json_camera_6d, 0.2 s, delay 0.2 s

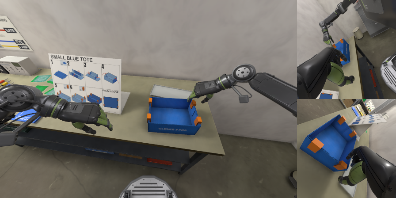R 256 11 561, -3 53 85, -100 -8 1, 40, tips 15 9 124, 15 86 125, 6 43 73, -10 41 62, -21 39 57. L -171 113 381, 25 66 70, -96 23 13, 34, tips 15 -13 124, 15 -81 125, 7 -44 74, -10 -40 66, -21 -39 60. Base. Head 0 46. Camera 521, 0 -70 -72
{"right": {"position": [0.256, 0.011, 0.561], "rotation": [-0.073, 0.844, -0.531, -0.997, -0.079, 0.012], "gripper": 0.040, "thumb": [0.015, 0.009, 0.124], "index": [0.015, 0.086, 0.125], "middle": [0.006, 0.043, 0.073], "ring": [-0.010, 0.041, 0.062], "little": [-0.021, 0.039, 0.057]}, "left": {"position": [-0.171, 0.113, 0.381], "rotation": [0.080, 0.711, -0.699, -0.964, 0.232, 0.127], "gripper": 0.034, "thumb": [0.015, -0.013, 0.124], "index": [0.015, -0.081, 0.125], "middle": [0.007, -0.044, 0.074], "ring": [-0.010, -0.040, 0.066], "little": [-0.021, -0.039, 0.060]}, "base": [0.000, 0.000, 0.000], "head": [-0.001, 0.800]}

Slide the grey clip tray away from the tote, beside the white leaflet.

{"right": {"position": [0.287, 0.000, 0.527], "rotation": [-0.216, 0.830, -0.514, -0.976, -0.200, 0.088], "gripper": 0.039, "thumb": [0.015, 0.009, 0.124], "index": [0.015, 0.084, 0.125], "middle": [0.006, 0.044, 0.074], "ring": [-0.010, 0.041, 0.065], "little": [-0.021, 0.039, 0.059]}, "left": {"position": [-0.171, 0.113, 0.381], "rotation": [0.080, 0.711, -0.698, -0.964, 0.233, 0.127], "gripper": 0.034, "thumb": [0.015, -0.012, 0.124], "index": [0.015, -0.081, 0.125], "middle": [0.007, -0.043, 0.074], "ring": [-0.010, -0.040, 0.066], "little": [-0.021, -0.039, 0.059]}, "base": [0.000, 0.000, -0.001], "head": [0.000, 0.800]}
